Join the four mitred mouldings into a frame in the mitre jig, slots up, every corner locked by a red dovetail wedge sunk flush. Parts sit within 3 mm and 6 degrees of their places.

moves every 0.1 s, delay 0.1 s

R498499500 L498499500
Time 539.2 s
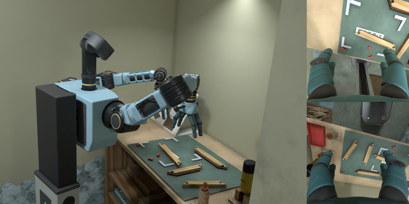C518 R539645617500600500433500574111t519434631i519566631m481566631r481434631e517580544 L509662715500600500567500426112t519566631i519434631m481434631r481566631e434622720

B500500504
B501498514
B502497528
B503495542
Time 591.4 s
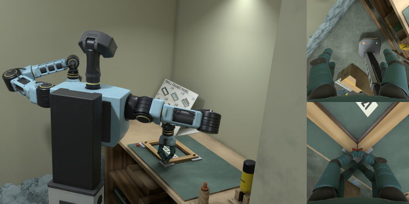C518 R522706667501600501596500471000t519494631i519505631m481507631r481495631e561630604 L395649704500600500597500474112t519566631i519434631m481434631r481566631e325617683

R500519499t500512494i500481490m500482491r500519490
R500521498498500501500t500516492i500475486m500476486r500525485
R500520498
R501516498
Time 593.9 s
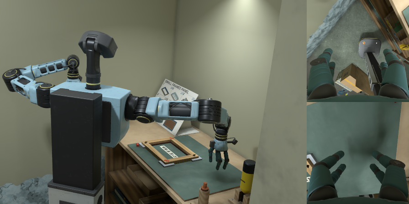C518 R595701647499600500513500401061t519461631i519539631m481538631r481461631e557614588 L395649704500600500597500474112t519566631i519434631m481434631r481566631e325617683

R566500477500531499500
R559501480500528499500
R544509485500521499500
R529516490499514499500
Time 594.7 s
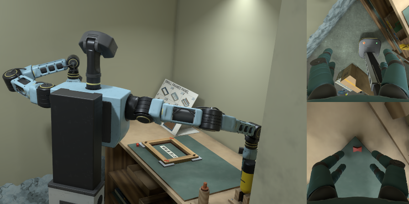C518 R620707640499600500474500403061t519461631i519539631m481538631r481461631e560626600 L395649704500600500597500474112t519566631i519434631m481434631r481566631e325617683

hold
hold
hold
hold
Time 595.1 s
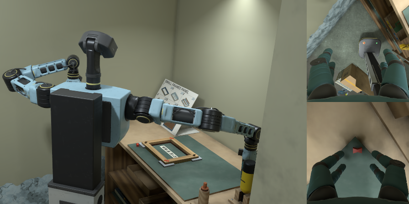C518 R620708640500600500474500403061t519461631i519539631m481538631r481461631e560626600 L395649704500600500597500474112t519566631i519434631m481434631r481566631e325617684

hold
hold
R498498500
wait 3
R498506500t500506500i500494500m500494500r500506500
R498512500t500512500i500488500m500488500r500512500
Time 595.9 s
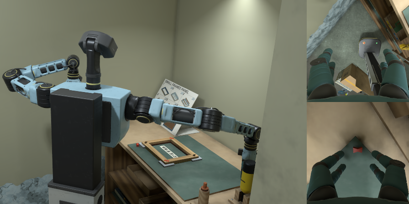C518 R620708640500600500474500403059t519463631i519538631m481538631r481462631e560626600 L395649704500600500597500474112t519566631i519434631m481434631r481566631e325617684

R498515500t500512500i500488500m500488500
R498514500t500512500i500488500m500488500r500512500
Rt500512500i500488500m500487500r500513500
Rt500510500i500488500m500488500r500512500
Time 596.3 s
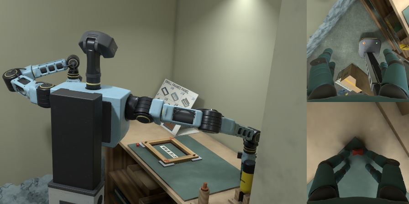C518 R620713640500600500474500403029t519478631i519524631m481523631r481476632e560628601 L395649704500600500597500474112t519566631i519434631m481434631r481566631e325617684

Rt500503499i500495499m500494498r500506498
Rt500501500i500499500m500496500r500505500
Rt500504499i500495499m500496499r500505499
R499498499t500508498i500490497m500492497r500509497
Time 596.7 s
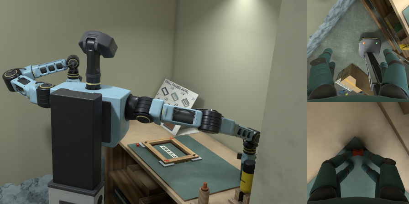C518 R620713640500600500474500403021t519482631i519520631m481515631r481485631e560629601 L395649704500600500597500474112t519566631i519434631m481434631r481566631e325617683

R499489499t500508497i500487496m500490496r500510496
R497478501
R489467509t500508497
R477463520i500487496
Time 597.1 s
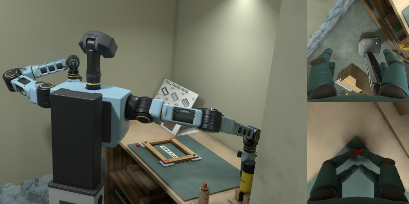C518 R619707641500600500474500403019t519484630i519519631m481507628r481493628e560625599 L395649704500600500597500474112t519566631i519434631m481434631r481566631e325617683

R461472534500501500500t500507498
R449484546
R441494553
R438498556501501500500
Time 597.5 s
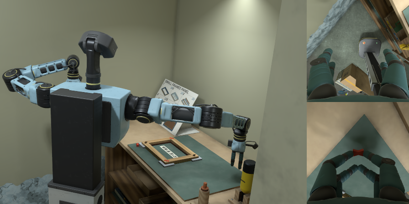C518 R604700654501600500473500404019t519483631i519519631m481507628r481493628e560621596 L395649704500600500597500474112t519566631i519434631m481434631r481566631e325617684

R437500557
R437499556500502501500
R437499556
R438499555e504521533
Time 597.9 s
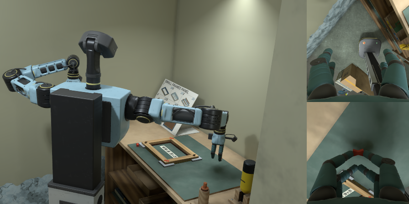C518 R579700674500600499472500404019t519483631i519519631m481507628r481493628e561626601 L395649704500600500597500474112t519566631i519434631m481434631r481566631e325617684

R441499553e502520536
R446500549501501500500e500519537
R455504540
R465509530
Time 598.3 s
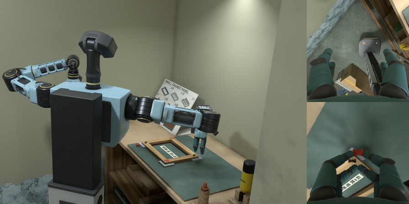C518 R563701688500600500471500404019t519483631i519519631m481507628r481493628e560633613 L395649704500600500597500474112t519566631i519434631m481434631r481566631e325617683

R479512517
R490513508
R497509502
hold
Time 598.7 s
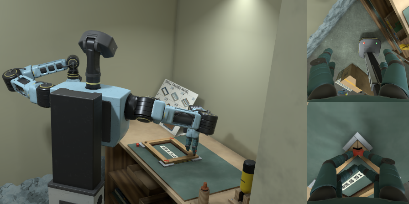C518 R557705693500600500471500404019t519483631i519519631m481507628r481493628e559636617 L395649704500600500597500474112t519566631i519434631m481434631r481566631e325617683

hold
hold
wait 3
R500500498
hold
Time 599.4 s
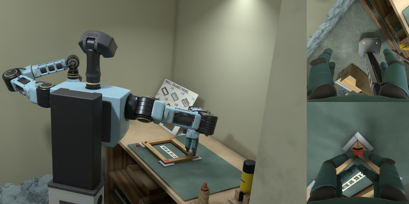C518 R557705693500600500471500404019t519483631i519519631m481507628r481493628e559636617 L395649704500600500597500474112t519566631i519434631m481434631r481566631e325617683

hold
hold
R499501500499500500500
R499503501497500500500
R499505501
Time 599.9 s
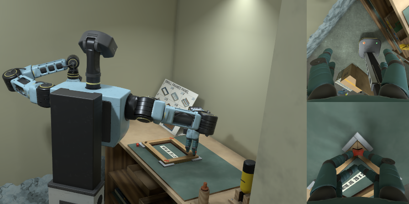C518 R557706693500600499470499404019t519483631i519519631m481507628r481493628e559636618 L395649704500600500597500474112t519566631i519434631m481434631r481566631e325617683

R499506500
R499506500
R500506499
hold
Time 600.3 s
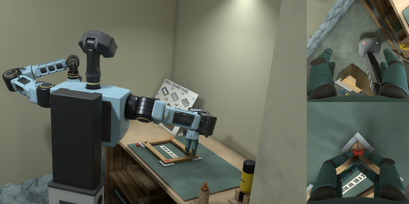C518 R557708693500600497471498404019t519483631i519519631m481507628r481493628e559638619 L395649704500600500597500474112t519566631i519434631m481434631r481566631e325617683

hold
R499502499
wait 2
Rt500504499i500493498m500499500r500501500
R500503499t500499500i500499500m500499500r500499500
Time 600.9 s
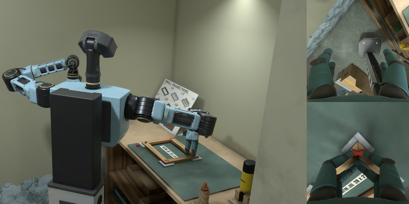C518 R557708693500600498470498404019t519484631i519519631m481507628r481493628e559638619 L395649704500600500597500474112t519566631i519434631m481434631r481566631e325617683

Rt500498500i500502500m500502500r500498500
R500501499t500495500i500504500m500505500r500496500
R499495499t500494500i500506500m500510501r500490501
R500488499t500493501i500506500m500511502r500489502
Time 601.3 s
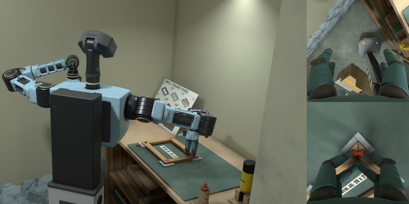C518 R557708693500600498470498404023t519481630i519521631m481510628r481490628e559638619 L395649704500600500597500474112t519566631i519434631m481434631r481566631e325617683

R500484498502500500500i500502500m500510503r500490503
R500485497503500500500t500499501i500499500m500507502r500493502
Rt500501500
R499495498m500503501
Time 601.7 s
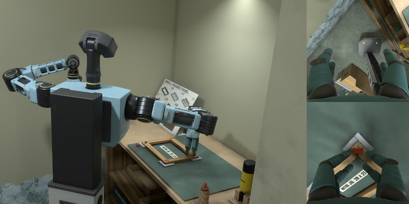C518 R557704693500600500471500404032t519476631i519524631m481521630r481479631e560636617 L395649704500600500597500474112t519566631i519434631m481434631r481566631e325617683

hold
Rr500499500
hold
hold
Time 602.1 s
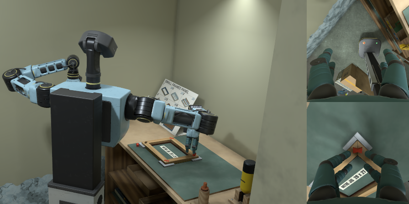C518 R557703693500600500471500404030t519477631i519523631m481523631r481477631e560636617 L395649704500600500597500474112t519566631i519434631m481434631r481566631e325617683

R500500499t500505500i500495500m500495500r500504500
R500501499
Rt500505500i500495500m500495500r500504500
R499501500t500505500i500495500m500495500r500504500
Rt500505500i500495500m500495500r500504500
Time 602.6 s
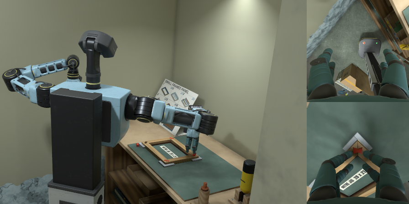C518 R557704693500600500471500404020t519482631i519518631m481518631r481481631e559636617 L395649704500600500597500474112t519566631i519434631m481434631r481566631e325617683

R499501500t500505500i500495500m500495500r500504500
Rt500505500i500495500m500495500r500504500
Rt500505500i500495500m500495500r500504500
R500501499t500505500i500495500m500495500r500504500
